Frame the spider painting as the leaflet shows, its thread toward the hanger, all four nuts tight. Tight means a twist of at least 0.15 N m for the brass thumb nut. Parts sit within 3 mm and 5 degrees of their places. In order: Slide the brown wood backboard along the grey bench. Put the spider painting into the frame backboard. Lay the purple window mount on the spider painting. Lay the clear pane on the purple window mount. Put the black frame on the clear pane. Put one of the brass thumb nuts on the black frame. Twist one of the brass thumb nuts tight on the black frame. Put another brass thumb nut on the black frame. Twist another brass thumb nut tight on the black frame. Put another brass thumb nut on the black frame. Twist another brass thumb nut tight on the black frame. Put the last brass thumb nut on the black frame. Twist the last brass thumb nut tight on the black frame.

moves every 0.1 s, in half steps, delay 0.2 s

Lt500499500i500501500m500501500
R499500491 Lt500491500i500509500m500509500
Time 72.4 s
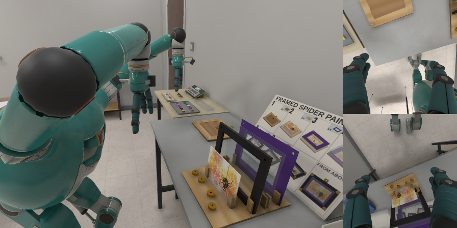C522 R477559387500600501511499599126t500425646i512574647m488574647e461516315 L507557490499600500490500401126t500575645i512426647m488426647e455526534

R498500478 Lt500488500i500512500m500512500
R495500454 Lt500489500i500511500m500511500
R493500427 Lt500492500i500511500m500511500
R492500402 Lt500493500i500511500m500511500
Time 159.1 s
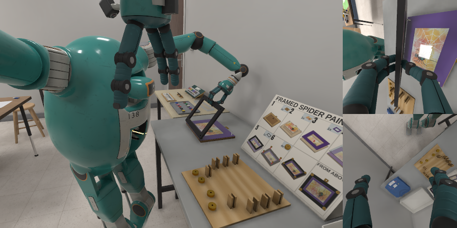C522 R491519326500600500542500591126t500425646i512574647m488574647e432496297 L557586505434573483571568519004t500509645i512488646m488488646e534505527

L526520505
L529526506
L530532507
L530536507
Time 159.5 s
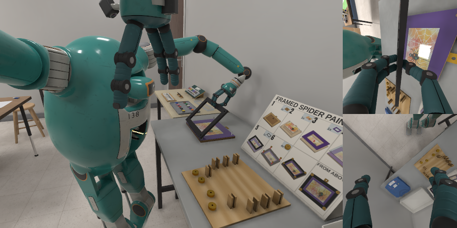C522 R491519326500600500542499591126t500425646i512574647m488574647e432496297 L563590506434573483570568519004t500510646i512489646m488489646e538511521

L527538507
L525540506501500497500t500476486i500517492m500517492
L522538505
L516532504
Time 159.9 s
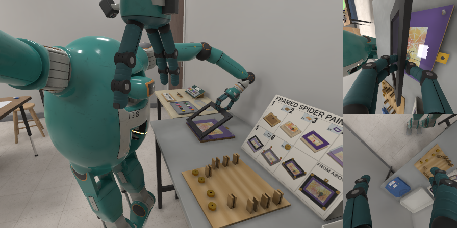C522 R491519326500600500542499591126t500425646i512574647m488574647e432496297 L569597508433573483570569519004t500511647i512490645m488490645e542521515

L511524503
L505514501i500515494m500515494
hold
hold
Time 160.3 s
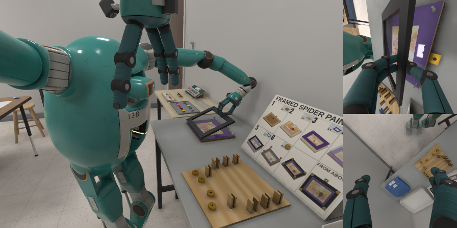C522 R491519326500600500542499591126t500425646i512574647m488574647e432496297 L572603508434573483570568519005t500512647i512491644m488491644e544529510

L503502501t500479489i500511496m500511496
L504504502t500493497i500504499m500504499
L505506501502500496500t500501500i500499500m500499500
L505508501t500502500i500498500m500498500
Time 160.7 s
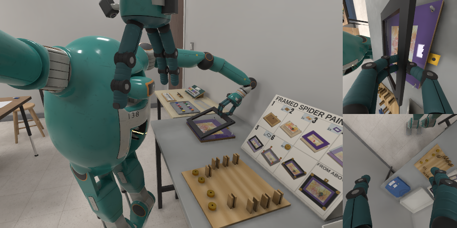C522 R491519326500600500542499591126t500425646i512574647m488574647e432496297 L572604508434573483570568519005t500513647i512491645m488491644e544530510

L505510501503502493500t500502499i500497500m500497500
L505514501502502492500t500498499i500500499m500500499
L505516501502500492500t500504499i500495501m500495501
L503520501502500492500t500509498i500488501m500488501
